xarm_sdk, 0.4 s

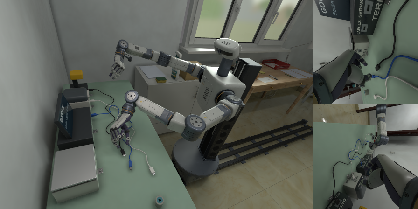R 765 -72 169, 61 36 -71, -50 86 0, 17, tips 15 24 124, 15 69 125, 7 43 74, -10 40 66, -21 40 59. L 681 395 54, -28 65 -71, -92 -40 0, 17, tips 15 -25 124, 15 -69 125, 6 -44 74, -10 -40 66, -22 -39 59. Base. Camera 649 878 638, -17 -80 -58, -99 13 11
right.set_servo_cartesian([764.8, -72.1, 169.1, 179.9, 44.9, -149.9])
right.set_gripper_position(154)
right.move_thumb(15.3, 24.1, 124.5)
right.move_index(15.2, 69.5, 125.2)
right.move_middle(6.6, 43.4, 74.2)
right.move_ring(-9.8, 40.4, 66.3)
right.move_little(-21.2, 39.5, 59.3)
left.set_servo_cartesian([681.4, 395.1, 54.4, -179.9, 45.0, -66.2])
left.set_gripper_position(149)
left.move_thumb(15.0, -24.6, 124.1)
left.move_index(15.4, -69.1, 125.4)
left.move_middle(6.2, -43.7, 74.3)
left.move_ring(-9.9, -40.1, 65.8)
left.move_little(-21.7, -38.9, 59.3)
base.move(0.0, 0.0, 0.0)

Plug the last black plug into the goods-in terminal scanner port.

right.set_servo_cartesian([764.9, -72.2, 169.1, 179.9, 44.9, -149.9])
right.set_gripper_position(153)
right.move_thumb(15.2, 24.2, 124.5)
right.move_index(14.9, 68.8, 126.1)
right.move_middle(6.6, 43.5, 74.4)
right.move_ring(-9.9, 40.4, 66.4)
right.move_little(-21.0, 39.5, 59.3)
left.set_servo_cartesian([681.9, 394.6, 27.7, -179.9, 45.0, -65.7])
left.set_gripper_position(147)
left.move_thumb(14.8, -24.7, 124.1)
left.move_index(15.0, -68.8, 125.5)
left.move_middle(5.8, -43.8, 73.6)
left.move_ring(-10.1, -40.6, 66.0)
left.move_little(-21.1, -38.8, 59.8)
